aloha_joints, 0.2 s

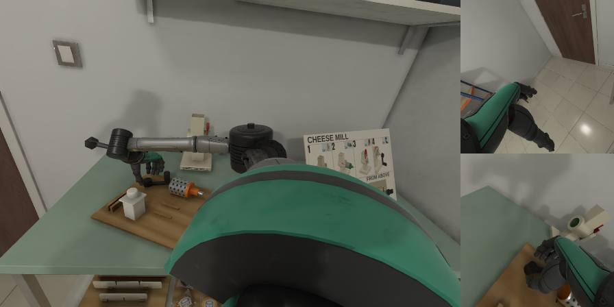R joints 75 76 -78 87 -138 85 -82, 495 -585 48, 2 -11 -99, 15 -98 11, 43, tips 15 18 125, 21 76 125, 4 76 125, -13 76 122, -28 79 109. L joints 126 45 -59 93 86 -116 45, 435 205 494, 0 0 -100, -100 0 0, 96, tips 15 12 123, 21 -106 124, 4 -106 125, -13 -107 122, -28 -104 102. Torso joints 257. Base. Head -73 26. Camera 78 -88 479, 22 -86 -46, -95 -30 11
[2.201, 0.787, -1.038, 1.615, 1.495, -2.016, 0.788, 1.00, 0.015, 0.012, 0.123, 0.021, -0.106, 0.124, 0.004, -0.106, 0.125, -0.013, -0.107, 0.122, -0.028, -0.104, 0.102, 1.302, 1.321, -1.356, 1.521, -2.417, 1.484, -1.427, 0.45, 0.015, 0.018, 0.125, 0.021, 0.076, 0.125, 0.004, 0.076, 0.125, -0.013, 0.076, 0.122, -0.028, 0.079, 0.109, 0.257, 0.000, 0.000, 0.000, -1.266, 0.448]

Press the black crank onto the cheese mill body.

[2.200, 0.787, -1.038, 1.615, 1.495, -2.016, 0.787, 1.00, 0.015, 0.012, 0.123, 0.021, -0.106, 0.124, 0.004, -0.106, 0.125, -0.013, -0.107, 0.122, -0.028, -0.104, 0.102, 1.274, 1.308, -1.368, 1.497, -2.428, 1.449, -1.403, 0.34, 0.015, 0.024, 0.125, 0.021, 0.071, 0.125, 0.004, 0.072, 0.125, -0.013, 0.071, 0.122, -0.028, 0.074, 0.109, 0.257, 0.000, 0.000, 0.000, -1.266, 0.448]
